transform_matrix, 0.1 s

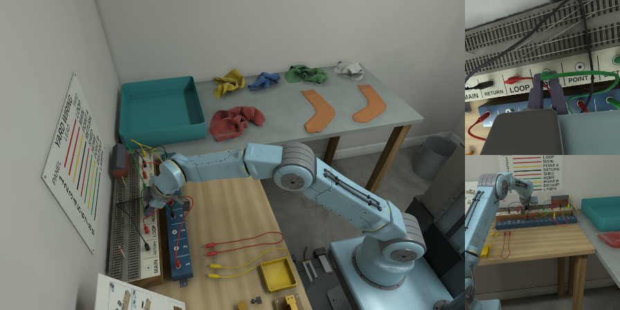R 775 -238 96, 58 2 -82, 2 -100 -1, 10. Base. Camera 624 348 865, -14 -71 -69, -98 20 0
matrix: 0.818 0.024 0.575 0.775 0.015 -1.000 0.019 -0.238 0.575 -0.007 -0.818 0.096; gripper: 0.010
base: 0.000 0.000 0.000

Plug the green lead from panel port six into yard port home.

matrix: 0.818 0.023 0.575 0.775 0.015 -1.000 0.019 -0.238 0.575 -0.007 -0.818 0.090; gripper: 0.000
